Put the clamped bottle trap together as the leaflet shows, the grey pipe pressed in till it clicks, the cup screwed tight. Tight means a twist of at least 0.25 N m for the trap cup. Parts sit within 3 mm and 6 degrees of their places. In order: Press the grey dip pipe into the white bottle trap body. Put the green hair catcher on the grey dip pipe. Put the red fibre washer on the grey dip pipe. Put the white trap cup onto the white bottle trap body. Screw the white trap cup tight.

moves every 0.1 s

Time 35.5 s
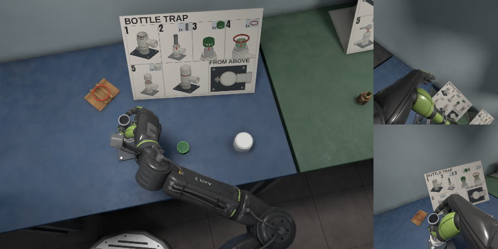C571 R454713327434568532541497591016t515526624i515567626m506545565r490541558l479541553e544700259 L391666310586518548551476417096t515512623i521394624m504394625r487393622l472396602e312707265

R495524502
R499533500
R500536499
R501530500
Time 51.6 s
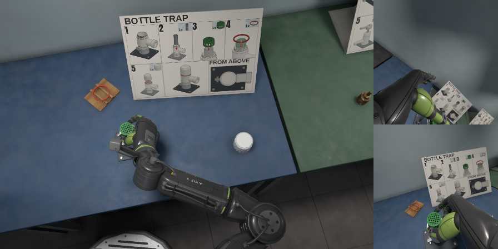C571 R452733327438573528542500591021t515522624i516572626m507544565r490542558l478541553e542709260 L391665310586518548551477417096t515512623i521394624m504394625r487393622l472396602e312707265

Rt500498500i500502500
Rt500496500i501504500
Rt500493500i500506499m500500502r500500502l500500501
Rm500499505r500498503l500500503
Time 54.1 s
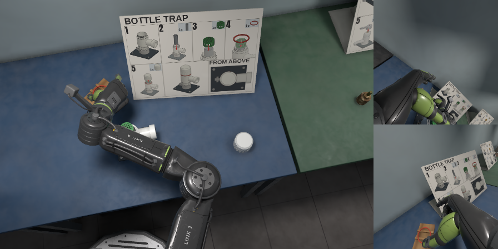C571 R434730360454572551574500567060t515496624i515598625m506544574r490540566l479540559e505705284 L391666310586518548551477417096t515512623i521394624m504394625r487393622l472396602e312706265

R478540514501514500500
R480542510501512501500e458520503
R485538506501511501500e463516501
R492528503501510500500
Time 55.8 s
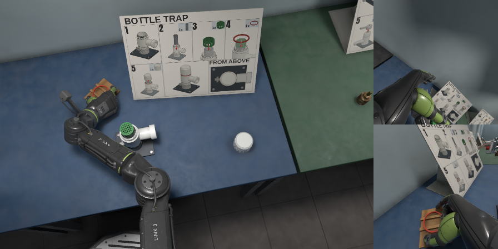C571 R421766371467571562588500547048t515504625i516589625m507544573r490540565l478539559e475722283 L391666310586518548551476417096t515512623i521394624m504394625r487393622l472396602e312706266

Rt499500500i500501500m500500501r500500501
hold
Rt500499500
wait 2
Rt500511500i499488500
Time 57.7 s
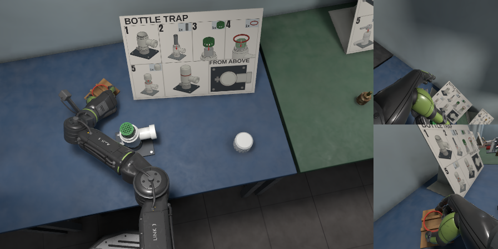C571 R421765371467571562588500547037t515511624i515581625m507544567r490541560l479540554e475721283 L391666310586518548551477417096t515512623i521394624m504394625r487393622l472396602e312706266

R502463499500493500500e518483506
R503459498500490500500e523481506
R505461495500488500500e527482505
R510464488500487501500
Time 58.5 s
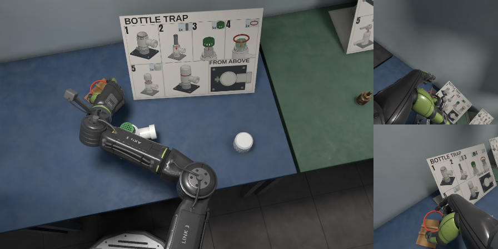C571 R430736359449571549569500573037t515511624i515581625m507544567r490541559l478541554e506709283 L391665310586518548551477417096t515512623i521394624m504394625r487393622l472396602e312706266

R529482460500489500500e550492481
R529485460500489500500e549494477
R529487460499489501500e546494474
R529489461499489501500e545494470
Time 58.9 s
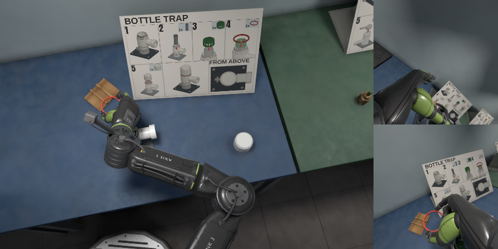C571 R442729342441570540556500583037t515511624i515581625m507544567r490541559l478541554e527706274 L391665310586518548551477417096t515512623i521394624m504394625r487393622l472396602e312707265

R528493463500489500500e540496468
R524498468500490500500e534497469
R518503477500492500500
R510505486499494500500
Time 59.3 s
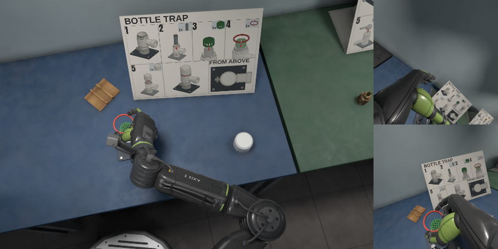C571 R452728329436570532544500590037t515511624i515581625m507544567r490541559l478541554e542704261 L392665310586518548551477417096t515512623i521394624m504394625r487393622l472396602e312707265

R504502494
hold
hold
hold
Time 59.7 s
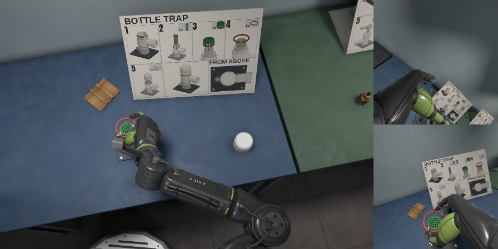C571 R453729327436571529542500591037t515511624i515581625m507544567r490541559l478541554e543705259 L391666310586518548551477417096t515512623i521394624m504394625r487393622l472396602e312707265

hold
R500505499
R499511499
R499514499
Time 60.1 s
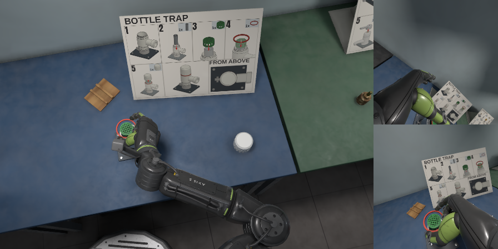C571 R453731327435571529542500591037t515511624i515581625m507544567r490541559l478541554e543706259 L391665310586518548551477417096t515512623i521394624m504394625r487393622l472396602e312706265

R500514500
R500513499
R500511499
R501506499
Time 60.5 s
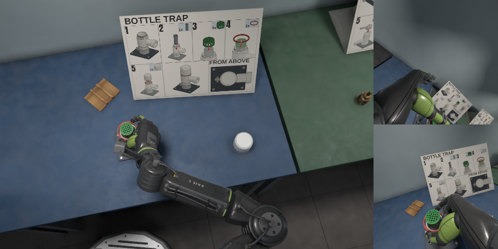C571 R452737327435571529542501591037t515511624i515581625m507544567r490541559l478541554e543709259 L391665310586518548551477417096t515512623i521394624m504394625r487393622l472396602e312706265

R501502499
hold
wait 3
R501500499
R501501499
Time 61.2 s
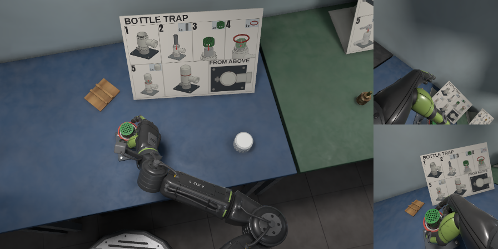C571 R453738327435571529542501591037t515511624i515581625m507544567r490541559l478541554e543710258 L391665310586518548551477417096t515512623i521394624m504394625r487393622l472396602e312706265

R501502499
R501503499
R501504499
R500504499
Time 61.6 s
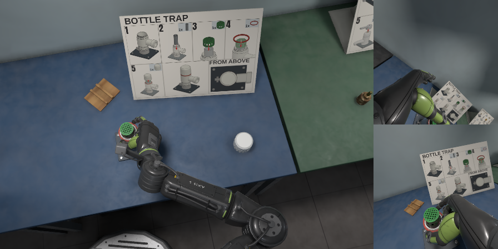C571 R453740327435571529542500591037t515511624i515581625m507544567r490541559l478541554e543711258 L391665310586518548551477417096t515512623i521394624m504394625r487393622l472396602e312706265

R500504499
R500505499
R500505499
R500503499
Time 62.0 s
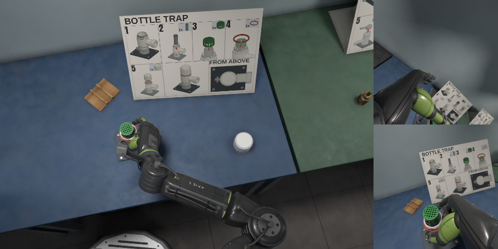C571 R453742327435571529542501591037t515511624i515581625m507544567r490541559l478541554e543712258 L391665310586518548551477417096t515512623i521394624m504394625r487393622l472396602e312706265

Rt499506500r500501499
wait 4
Rt500503500i500497500
Rt500500499i499500500
Rt500498500i500502500
Rt500496500i500504500
Rt500494500i501506500m500500502r500500502l500500501
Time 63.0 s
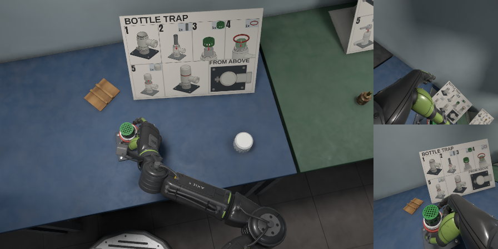C571 R453742327435571529542501591040t515508624i515583625m507544567r490542559l478541553e543712258 L391665310586518548551477417096t515512623i521394624m504394625r487393622l472396602e312707265

Rt500497500m500500504r500499504l501498503
Rm500500506r500499504
Rr500498503l500500502
Rm500500503r500499503l500500502
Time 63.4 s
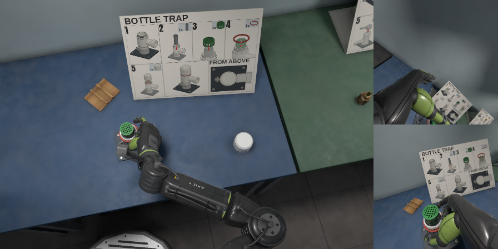C571 R453742327435571529542501591046t515505624i515588625m507544572r490541563l479539557e543712258 L391665310586518548551477417096t515512623i521394624m504394625r487393622l472396602e312707265

Rr500500502
Rr500500502l500500502
Rm500500501
Rl500500501
R504494498t500490500i500511500m499500501e504494498
R511485495t500487500i500512500l501499501e510488492
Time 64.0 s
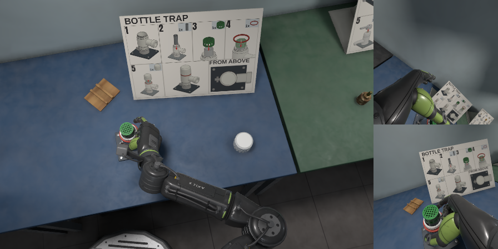C571 R453741327435570529542501591050t515503624i515591625m506544574r490540566l478540559e543711257 L391665310586518548551477417096t515512623i521394624m504394625r487393622l472396602e312707265

R520478493i500510500e515484485
R527476493500499499500t500496500
R533480497500496496500m501500500
R538486503501491493500
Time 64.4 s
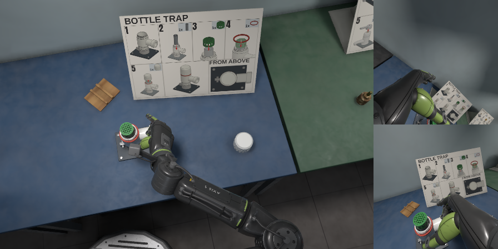C571 R464733325437572528540499592065t515492624i515601625m506544574r490540566l479539560e551705249 L391665310586518548551477417096t515512623i521394624m504394625r487393622l472396602e312707265

R542492509501488490500
R544497513501487489500
R545500514501486488500
R545501514501486488500e506489489
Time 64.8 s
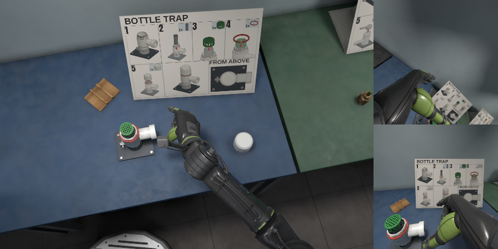C571 R483732330445581518521493597065t515493624i515601625m507544574r490540566l479539560e556700240 L392665310586518548551477417096t515512623i521394624m504394625r487393622l472396602e312707265

R545501511501486488500
R545500507501486488500
R545501503501486488500
R544502500501486488500
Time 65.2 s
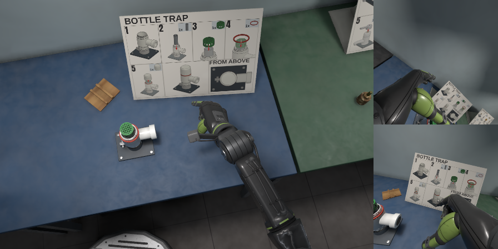C571 R503733334457590509500490600065t515493624i515601625m507544574r490540566l479539560e557697236 L392665310586518548551477417096t515512623i521394624m504394625r487393622l472396602e312707266

R543502496501486488500
R542502492501487488500
R542502488501487488500
R543503485501487488500
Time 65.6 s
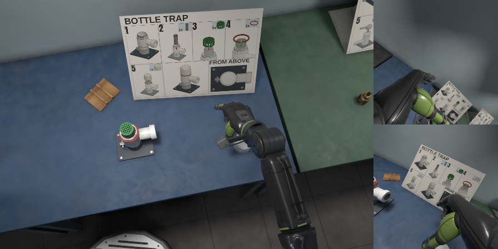C571 R523735331472596503479491597065t515493624i515601625m507544574r490540566l479539560e558698233 L392665310586518548551477417096t515512623i521394624m504394625r487393622l472396602e312707266

R543504483501488489500
R541508482501488489500
R535511485501487488500e502499493
R524514489501487488500e501498498
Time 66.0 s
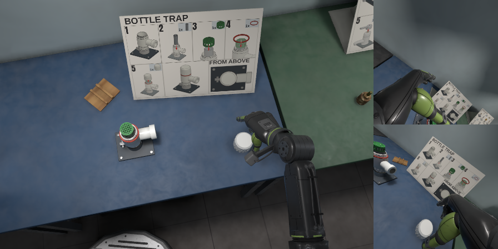C571 R541739325488599500460495591065t515493624i515601625m507544574r490540566l479539560e560698228 L392665310586518548551477417096t515512623i521394624m504394625r487393622l472396602e312707266

R513514494500489490500
R505514497500492492500
R501510498500495495500
R499504499
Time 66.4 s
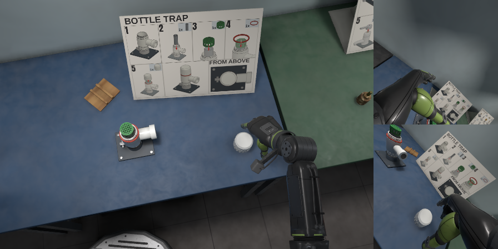C571 R545745323499600500448500586065t515493624i515601625m507544574r490540566l479539560e560698229 L392665310586518548551477417096t515512623i521394624m504394625r487393622l472396602e312707265

hold
hold
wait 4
R498499499
hold
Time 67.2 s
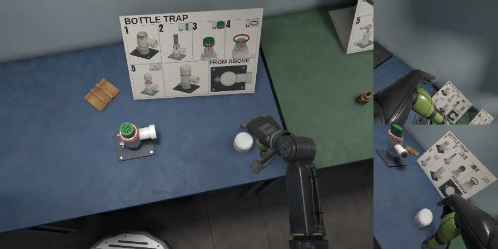C571 R545745323499600500448500585065t515493624i515601625m507544574r490540566l479539560e560699229 L392665310586518548551477417096t515512623i521394624m504394625r487393622l472396602e312707265

hold
R499498499
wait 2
Rt500499500i501501500m499500504
Rt500498500i504502500m498505523
Rt500497499i507504499m498528543
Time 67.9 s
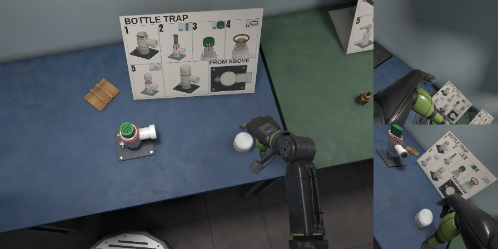C571 R545745323500600500448500585068t515491624i519603625m504544590r490540566l479539560e560699229 L392665310586518548551477417096t515512623i521394624m504394625r487393622l472396602e312707265

Rt500497499i506504499m501552543
Rm504550525
Ri502503499m500536507
Rt500499500m500517500
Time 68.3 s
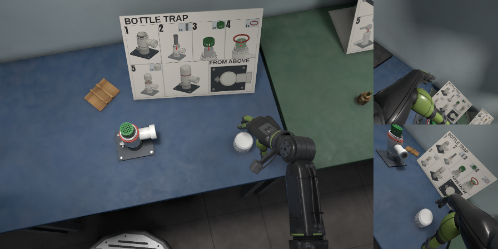C571 R545745323500600500448500585096t515489623i523604625m507598626r490540566l479539560e560699229 L392665310586518548551477417096t515512623i521394624m504394625r487393622l472396602e312707265

hold
hold
R493508506500499499500t500503501i500497501m500496500
R488518512t500511501i500488500m500488500
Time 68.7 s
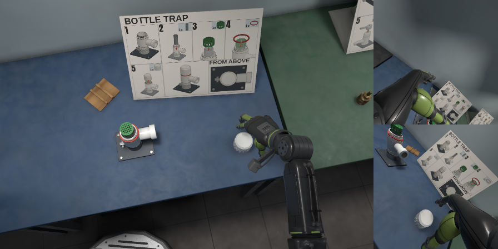C571 R543748325500600500447500585096t515490624i524602626m506603625r490540566l479539560e559699230 L392665310586518548551477417096t515512623i521394624m504394625r487393622l472396602e312707265

R489528512t500515501i500489500m500488500
R493532507i500491499m500490500
R497530502t500503500i500502500m500497500l500500499
R499522500t500501500i500498500m500497500l500501500
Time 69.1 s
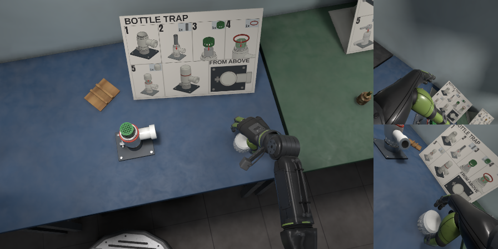C571 R541760328500600499447501585074t515503624i524592625m506592625r490540566l479539560e558703234 L392666310586518548551477417096t515512623i521394624m504394625r487393622l472396602e312707265

R500511499i500498500l500501500
Rl500500501
Rt500501500
R499498499
hold
Rl500500499
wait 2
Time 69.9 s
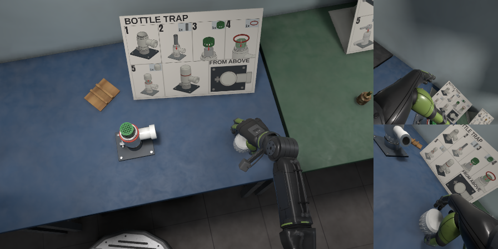C571 R541763328500600500447500585072t515503624i524590625m506590625r490540566l478539560e558704234 L392665310586518548551477417096t515512623i521394624m504394625r487393622l472396602e312707265

Rt500512500i500488500m500488500
hold
Rt500506500i500495500m500493500
Rt500503500
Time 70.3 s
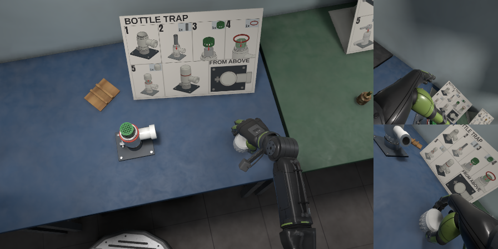C571 R541763328500600500447500585055t515511625i524581626m506581625r490540566l478539559e558704234 L392665310586518548551477417096t515512623i521394624m504394625r487393622l472396602e312707265

Rt501510499i500498500m500498499r500500497l501500498
Rt501514499i499494500m500495499
Rr500500497l501501497
Rt500514498i499491499m500491498r500500497
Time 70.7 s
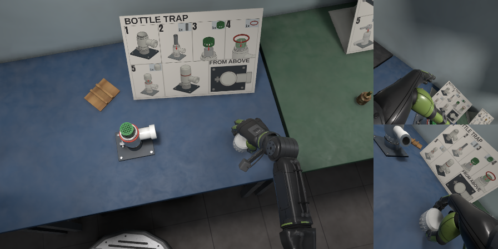C571 R541763328500600500447500585054t515513625i523582626m506582625r490540563l479539557e558704234 L392665310586518548551477417096t515512623i521394624m504394625r487393622l472396602e312707265

Rr500500497l501500498
Ri500491499r500500497l500500498
Rt501515498i500492499m500492499r500500497l500500498
R499492499500499500500
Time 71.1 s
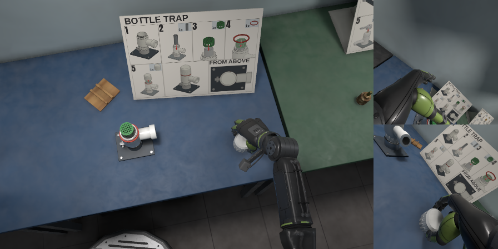C571 R541763328500600500447500585053t515513624i524580625m506581625r490540560l479540554e558704234 L392665310586518548551477417096t515512623i521394624m504394625r487393622l472396602e312707265

R499481499500498500500r500501498l500501498
R499473499501495500500
R498472499500492500500
R493473499500489500500r500501499l500501498e498491508
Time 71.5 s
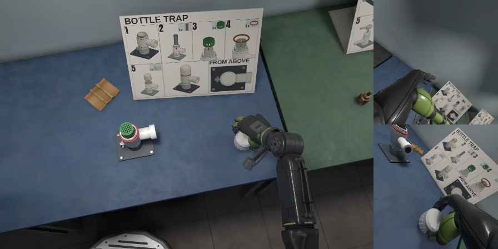C571 R541754328500600500441500581053t515513624i524580625m506580625r490541558l478541552e558702235 L392665310586518548551477417096t515512623i521394624m504394625r487393622l472396602e312707265

R484474499500486500500
R471474499500484500500
R458474499500483500500r499501499
R450475499500485500500
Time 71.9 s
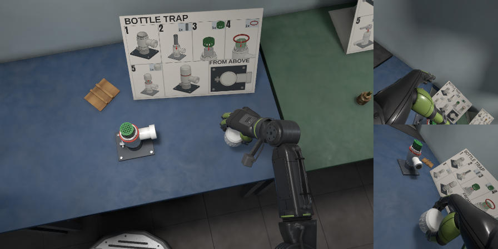C571 R530743328500600500425500566053t515513624i524580625m506580625r490542557l478542551e556699240 L392665310586518548551477417096t515512623i521394624m504394625r487393622l472396602e312707265

R447477499500487500500
R446479499500487500500e491492520
R446480499500486500500
R446481499500485500500
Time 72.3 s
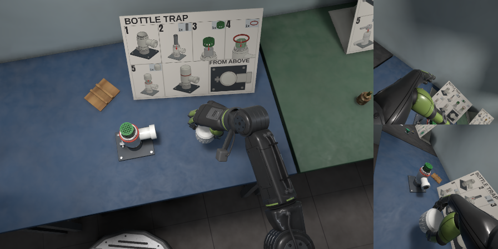C571 R507734328500600500413500549053t515513624i524580625m506580625r490542556l478542551e552696248 L392665310586518548551477417096t515512623i521394624m504394625r487393622l472396602e312707265

R446482499500484500500
R446481499500484500500
R446481499500484500500e475491531
R446481499500484501500e473490530
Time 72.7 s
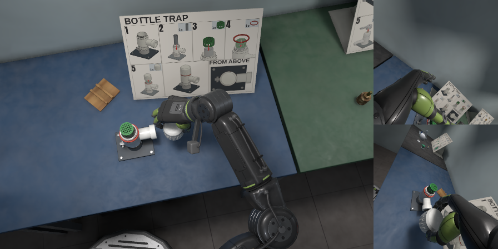C571 R483727328501600500404501527053t515513624i524580625m506580625r490542556l478542551e543694260 L392665310586518548551477417096t515512623i521394624m504394625r487393622l472396602e312707265

R446481499500485501500e469490531
R447484498500485501500e468492528
R449489498500485500500e466494526
R457494498500487500500
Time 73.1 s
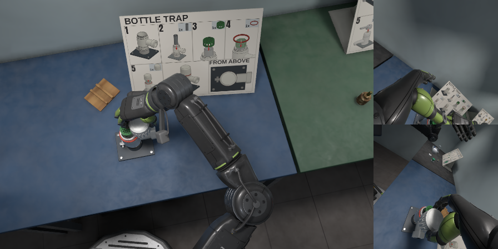C571 R460721328500600500400500504053t515513624i524580625m506580625r490542556l478542551e529690272 L391666310586518548551477417096t515512623i521394624m504394625r487393622l472396602e312707266

R470499499500490500500
R484502499500494500500
R495501499501497501500
hold
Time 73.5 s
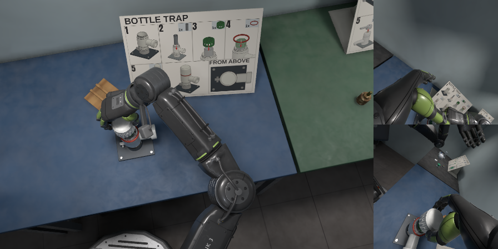C571 R451721328500600500400500494053t515513624i524580625m506580625r490542556l478542551e522690277 L391666310586518548551476417096t515512623i521394624m504394625r487393622l472396602e312707266

hold
R501499499500500500500
hold
hold
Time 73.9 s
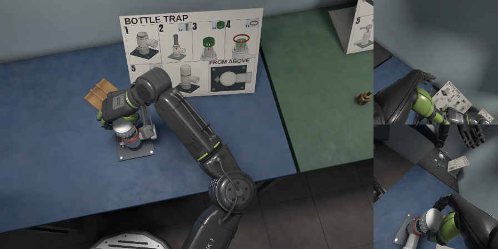C571 R452721328500600500400500493053t515513624i524580625m506580625r490542556l478542551e522690277 L391665310586518548551477417096t515512623i521394624m504394625r487393622l472396602e312707266

hold
hold
R502499498
hold
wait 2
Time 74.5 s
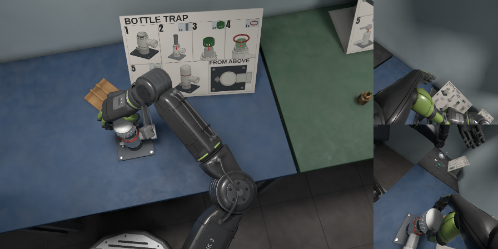C571 R452721328500600500400500493053t515513624i524580625m506580625r490542556l478542551e523690277 L391665310586518548551477417096t515512623i521394624m504394625r487393622l472396602e312707266

R503504499
R504509499
R504512499
R502512499
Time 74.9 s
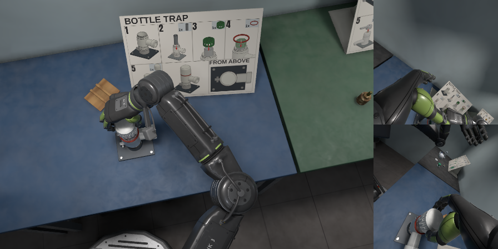C571 R453724328500600500400500493053t515513624i524580625m506580625r490542556l478542551e524692276 L391665310586518548551477417096t515512623i521394624m504394625r487393622l472396602e312707266

R501512499
R500511499
hold
hold
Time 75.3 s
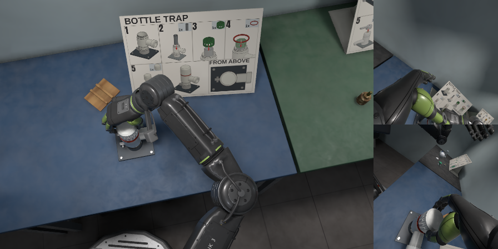C571 R453729328500600500400500493053t515513624i524580625m506580625r490542556l478542551e524695276 L391666310586518548551477417096t515512623i521394624m504394625r487393622l472396602e312707266

R501499499
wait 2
R500500499
R499501499
R499502499
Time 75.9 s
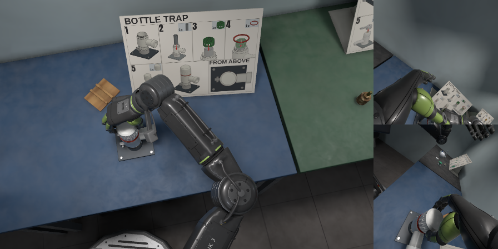C571 R453729328500600500400500493053t515513624i524580625m506580625r490542556l478542551e524695276 L391665310586518548551477417096t515512623i521394624m504394625r487393622l472396602e312707266

R500503499
R501503499
R501503499
R501503499
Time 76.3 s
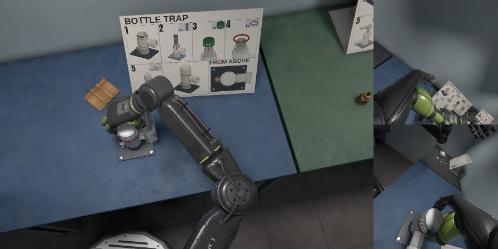C571 R452731328500600500400500493053t515513624i524581625m506581625r490542556l478542551e524696276 L391666310586518548551477417096t515512623i521394624m504394625r487393622l472396602e312707266

R501503499e500498500
R501503499
R501499499e499503501
Re498504501
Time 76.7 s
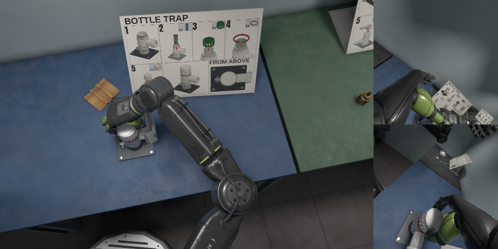C571 R452731328500600501400500493053t515513624i524580625m506581625r490542556l478542551e524696276 L391665310586518548551477417096t515512623i521394624m504394625r487393622l472396602e312707265

hold
hold
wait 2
R501500499t502516498i498492499r500501499
R501500499500503500500
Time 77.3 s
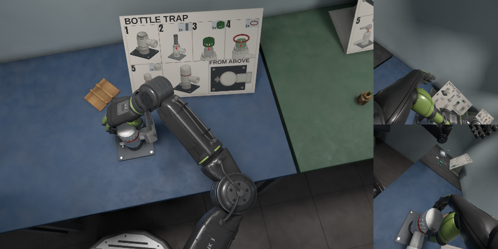C571 R452731328500600500400500493053t515513624i524580625m506581625r490542556l478542551e524696276 L391665310586518548551477417096t515512623i521394624m504394625r487393622l472396602e312707266

R501501499500521500500
R501501499500540500500
R502501498500547500500
R502501498500546500500e517483486
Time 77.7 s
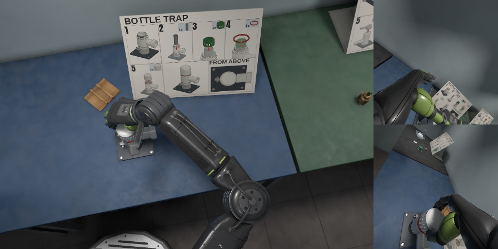C571 R452731328500600500408500539053t516513624i523581625m506581625r490543556l478542550e531694271 L391665310586518548551477417096t515512623i521394624m504394625r487393622l472396602e312707265

R501501499500544500500
R501501498500544500500
R501501498500544500500e493490504
R500501498500546499500
